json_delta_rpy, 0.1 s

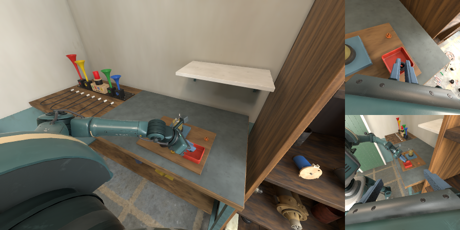R 384 -227 356, 13 89 -43, 99 -11 7, 110. L 460 186 90, 57 -42 -71, -59 -81 0, 13. Base. Head 34 36. Camera 102 48 537, 67 45 -59, 55 -83 0

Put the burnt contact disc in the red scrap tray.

{"left": {"position": {"x": 8.8, "y": -1.6, "z": -6.3}, "rotation": {"roll": 0.0, "pitch": 0.0, "yaw": 0.4}, "grip": 0.00}}
